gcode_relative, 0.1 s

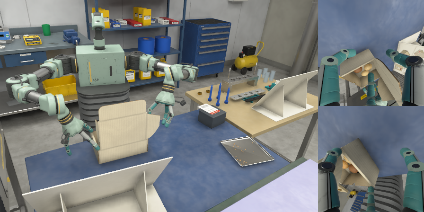R 574 -134 77, -6 40 -91, -80 -56 -19, 142, tips 0 -82 146, 71 40 146, -71 41 147. L 576 218 139, 35 -31 -88, 90 36 23, 80, tips 0 48 147, 42 -24 147, -41 -24 146. Base. Camera 1521 -115 764, -83 28 -47, 30 95 4

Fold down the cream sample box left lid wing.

T1 G91 G1 X0.1 Y0.0 Z-3.4
T2 G91 G1 X0.5 Y-6.7 Z-0.3 A0.0 B0.0 C0.0 S80.8
